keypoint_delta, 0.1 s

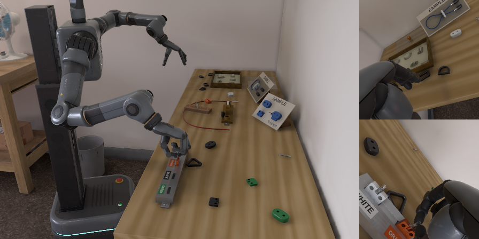R -13 545 921, 13 97 -22, 99 -14 -2, 0, tips 17 37 107, 24 52 108, 6 44 69, -13 41 62. L -38 443 1807, 0 100 0, -98 0 -18, 96, tips 17 13 122, 29 -106 123, 6 -107 125, -18 -107 121. Base. Camera 592, -1 40 91, 100 2 0

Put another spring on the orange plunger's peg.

R500503500t501502500i500498499m500500500r500500500
